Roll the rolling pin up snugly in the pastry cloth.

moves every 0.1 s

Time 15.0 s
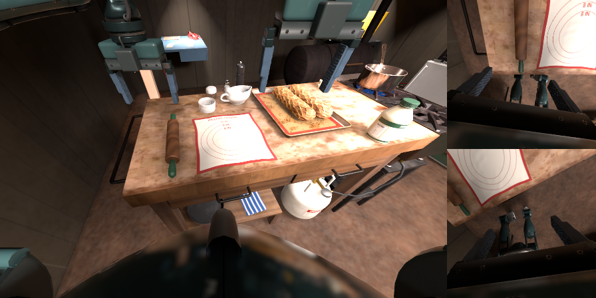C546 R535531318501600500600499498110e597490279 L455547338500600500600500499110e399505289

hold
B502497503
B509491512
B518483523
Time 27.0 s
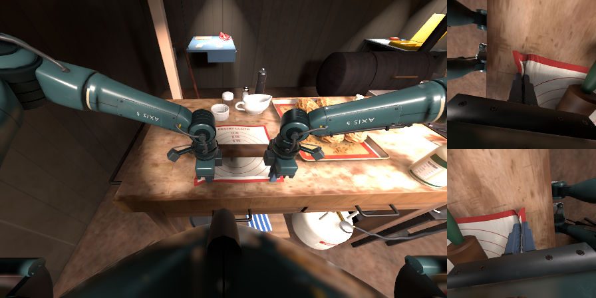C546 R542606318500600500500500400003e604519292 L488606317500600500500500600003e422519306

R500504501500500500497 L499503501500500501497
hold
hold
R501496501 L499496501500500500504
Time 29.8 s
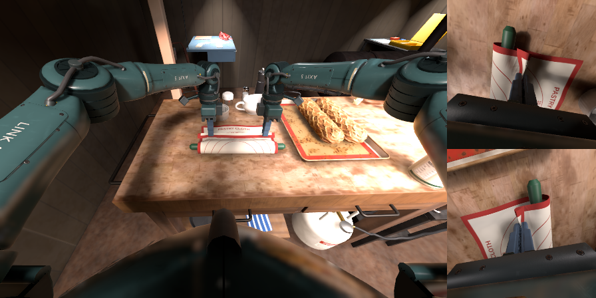C546 R542594360500599486500486401002e581525305 L488594360500599486500514599002e442528310

hold
hold
R500496501500500500534 L500495501500500500534
R501491502 L499491502
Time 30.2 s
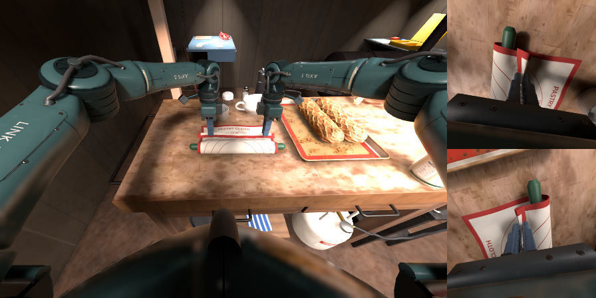C546 R542592360500599486500486401011e581524305 L488592361500599487500513599010e442528310

R505487501502500500500 L495487500501500500500
R510486497504500500500 L489487497504500500500
R517492491506500500500e525486487 L483493490507500500500
R521500485508500500500e533487482 L479500484508500500500
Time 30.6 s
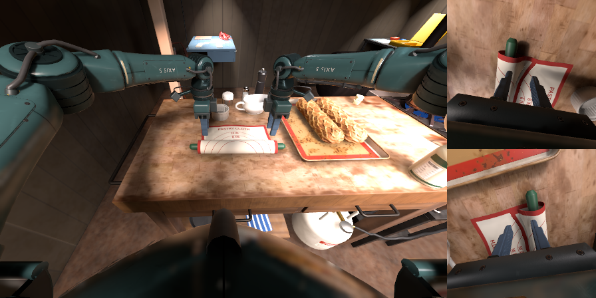C546 R548588358500600494500494400036e588520302 L483588358500600494500506600036e433523309

R523504482509500500500e536491479 L477503482508500500500
R522504483508500500500e534494478 L478504482508500500500
R519503485507500501500e528496480 L481504484507500500500
R516503488506500501500 L484503487506500500500
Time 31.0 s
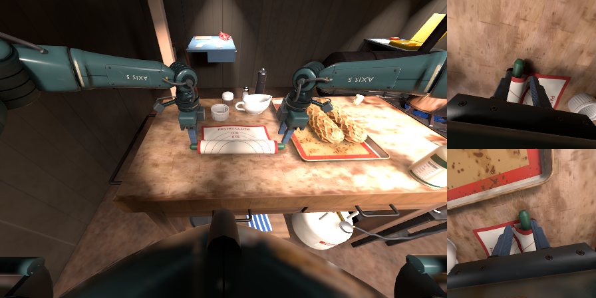C546 R557590351500600507500507400036e602517292 L473590351500600506500494600036e417517304

R509501493503500500500 L492502492
L498501497
hold
hold
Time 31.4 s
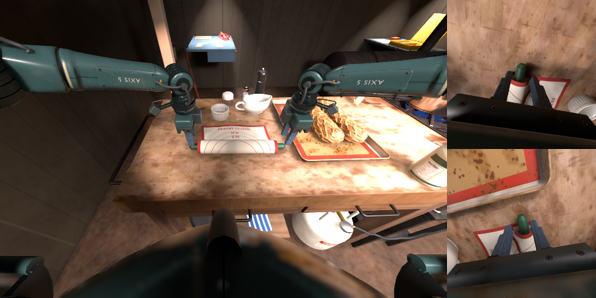C546 R558590349500600508500508400036e605516290 L472590349500600508500492600036e414517302

R500509500500500500496 L499508500500500500496e502500501
R499517501 L498517500
R499520502 L499520501
R500520502 L500520502
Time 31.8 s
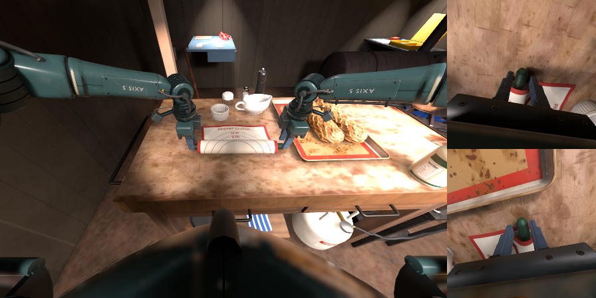C546 R558597350500600508500508400032e605519291 L471597350500600508500492600032e414519303

R500519504 L500518504
R500516507501500500500 L500515507501500500500
R500509513502500500500 L500509513503500500500
R499503518504500500500 L499503518503500500500
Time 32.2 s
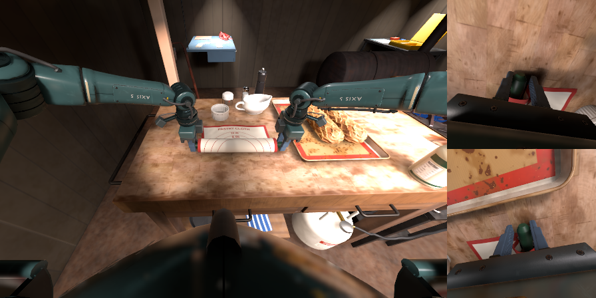C546 R558603355500599510500510401032e603523294 L471603354500599510500490599032e416523305

R499501520504500500500 L500501520504500500500
R500500521504500500500 L500500521504500500500
R500499522504500500500 L500500522504500500500
R500500523504500500500 L500500523504500500500
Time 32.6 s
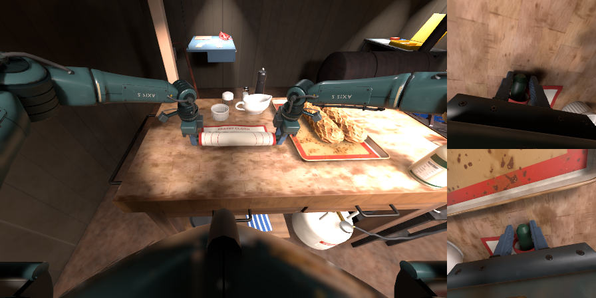C546 R558603364500599516500516401032e599524296 L471603364500599516499484599032e419525306

R499500526504500500500 L500500525504501500500
R500500528505500500500 L499499528505500500500
R499500529505500500500 L500500529505500500500
R500500529505500500500 L500500529505500500500
